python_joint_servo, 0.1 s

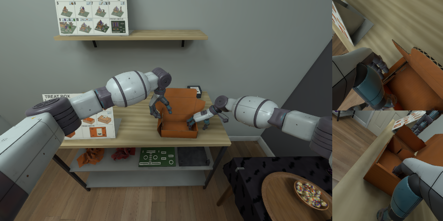R joints 78 44 -91 71 120 -49 -79, 744 -229 22, 11 3 -99, 9 100 3, 77, tips 22 10 153, 30 107 155, 6 107 154. L joints 83 23 -78 81 69 -97 132, 742 2 163, -12 -49 -86, -20 -84 50, 62, tips 21 -20 153, 30 -108 154, 6 -97 154. Torso joints 557. Base. Camera 126 -1 707, 76 -1 -65, -1 -100 0
right.servo_j([1.369, 0.775, -1.597, 1.248, 2.090, -0.853, -1.378])
right.gripper.move(0.077)
right.move_thumb(0.022, 0.010, 0.153)
right.move_index(0.030, 0.107, 0.155)
right.move_middle(0.006, 0.107, 0.154)
left.servo_j([1.442, 0.397, -1.366, 1.409, 1.204, -1.695, 2.307])
left.gripper.move(0.062)
left.move_thumb(0.021, -0.020, 0.153)
left.move_index(0.030, -0.108, 0.154)
left.move_middle(0.006, -0.097, 0.154)
torso.move(0.557)
base.move(0.000, 0.000, 0.000)

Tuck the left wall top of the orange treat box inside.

right.servo_j([1.383, 0.769, -1.618, 1.252, 2.057, -0.843, -1.353])
right.gripper.move(0.079)
right.move_index(0.031, 0.110, 0.155)
left.servo_j([1.461, 0.477, -1.344, 1.439, 1.238, -1.700, 2.256])
left.gripper.move(0.057)
left.move_thumb(0.021, -0.019, 0.153)
left.move_index(0.030, -0.099, 0.155)
left.move_middle(0.006, -0.096, 0.154)
torso.move(0.555)
